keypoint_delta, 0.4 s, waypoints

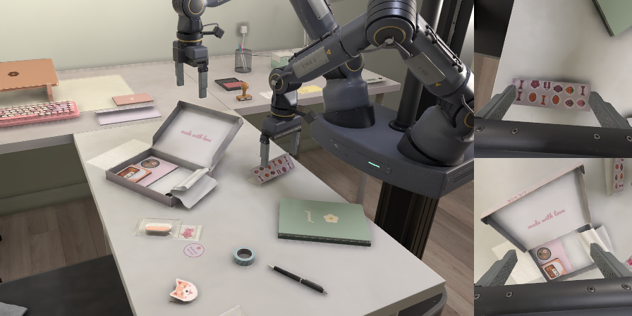R -117 393 1152, 0 100 0, 59 0 -81, 110. L 135 559 1068, 0 100 0, -73 0 -68, 110. Camera 628, 1 47 88, 100 -3 0

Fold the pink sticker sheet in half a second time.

R500500500500500500500500500 L500536506
